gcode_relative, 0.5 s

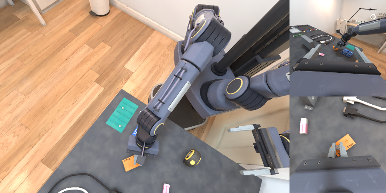R 515 334 811, 24 50 -83, 90 -43 1, 12. L 223 376 1010, 97 -17 -15, -17 -99 1, 110. Camera 553 301 1444, -20 -34 -92, -96 26 11

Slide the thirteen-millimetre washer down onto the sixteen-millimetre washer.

T1 G91 G1 X-0.7 Y-0.6 Z-7.4 A0.0 B0.0 C0.0 S8.3
